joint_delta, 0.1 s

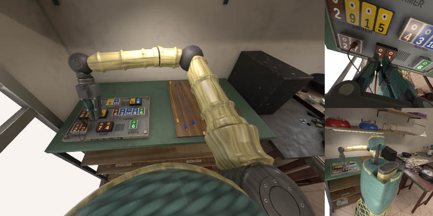R joints 100 19 89 101 124 86 100, 577 142 117, -39 13 -91, -31 -95 0, 11. Torso joints 497. Base. Head -22 46. Camera 125 -31 527, 64 -26 -72, -38 -93 0

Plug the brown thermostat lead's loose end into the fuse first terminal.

R497503497495499502492489 B500500500 E501500
